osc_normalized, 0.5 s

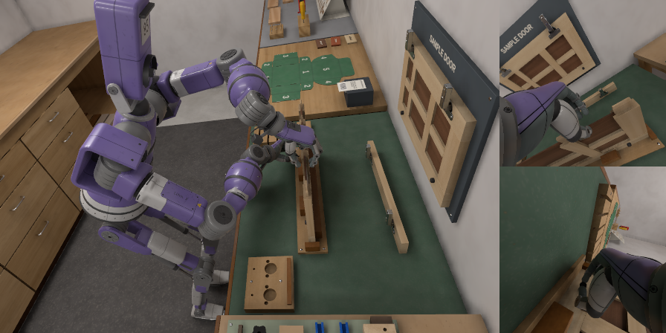R 546 157 41, 89 6 -45, -14 98 -13, 3, tips 18 33 107, 18 58 107, 7 44 68, -10 41 60. L 574 -121 264, 4 0 -100, -100 -6 -4, 22, tips 15 -28 124, 24 -65 125, 7 -65 125, -10 -40 66. Base. Camera 592 -816 908, -18 72 -67, 98 7 -19

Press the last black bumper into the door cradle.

[0.063, 0.001, -0.003, -0.002, 0.014, 0.037, 1.00, 0.000, 0.000, 0.000, 0.000, 0.000, 0.000, 0.000, 0.000, 0.000, 0.000, 0.000, 0.000, 0.000, 0.000, 0.000, 0.000, 0.000, 0.000, 0.55, 0.000, 0.000, 0.000, 0.000, 0.000, 0.000, 0.000, 0.000, 0.000, 0.000, 0.000, 0.000, 0.000, 0.000, 0.000]
